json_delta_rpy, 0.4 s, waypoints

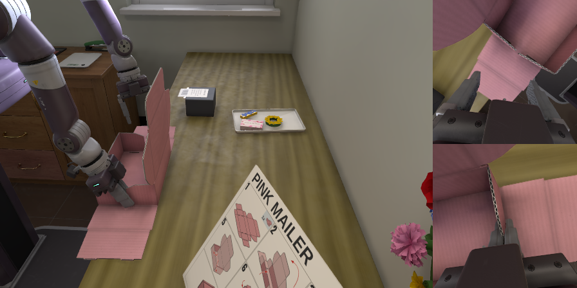R 475 -165 800, 42 1 -91, 3 -100 0, 6. L 447 140 886, 21 -16 -96, -89 -44 -13, 85. Base. Camera 747 -734 1383, -5 82 -57, 100 6 -1

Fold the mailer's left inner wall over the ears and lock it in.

{"right": {"position": {"x": -0.8, "y": 0.4, "z": -7.6}, "rotation": {"roll": -0.1, "pitch": -0.5, "yaw": -0.1}, "grip": 0.00}, "left": {"position": {"x": -20.4, "y": 49.4, "z": -11.3}, "rotation": {"roll": -11.1, "pitch": 10.3, "yaw": 26.5}}, "base": {"forward": 0.0, "left": 0.1, "turn_left": 0.0}}
